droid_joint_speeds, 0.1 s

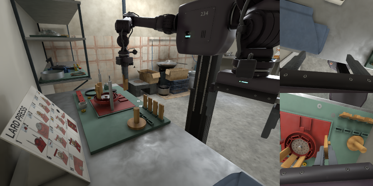R joints 109 63 -119 116 -76 3 134, 415 -286 253, -1 0 -100, -12 99 0, 9. L joints 112 53 -124 93 -73 12 128, 505 330 266, 0 0 -100, 0 -100 0, 110. Torso joints 865. Base. Camera 869 387 451, -61 -71 -36, -76 65 0

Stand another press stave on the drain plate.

[0.06, -0.16, -0.19, -0.96, 0.10, 0.25, 0.57, 1.00, 0.07, 0.01, 0.01, 0.02, -0.07, 0.03, 0.00, 0.00, -0.031, 0.000, 0.000, 0.00]
